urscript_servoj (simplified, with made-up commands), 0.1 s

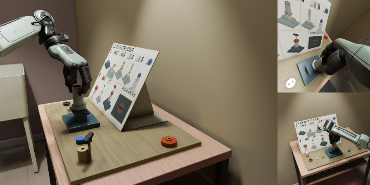R joints -62 22 84 -38 -108 87, 439 404 149, 0 1 -100, 79 -61 -1, 29, tips 19 30 148, 31 79 150, 8 78 150, -13 51 67. Torso joints 806. Camera 545 -418 376, 14 95 -29, 99 -15 -1
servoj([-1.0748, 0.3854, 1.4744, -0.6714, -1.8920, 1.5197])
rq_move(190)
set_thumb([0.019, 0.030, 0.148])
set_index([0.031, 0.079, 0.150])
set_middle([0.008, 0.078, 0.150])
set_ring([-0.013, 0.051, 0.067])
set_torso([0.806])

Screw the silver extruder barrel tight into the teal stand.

servoj([-1.0773, 0.4393, 1.3909, -0.6706, -1.9709, 1.6574])
rq_move(222)
set_thumb([0.020, 0.039, 0.147])
set_index([0.030, 0.072, 0.148])
set_middle([0.008, 0.073, 0.148])
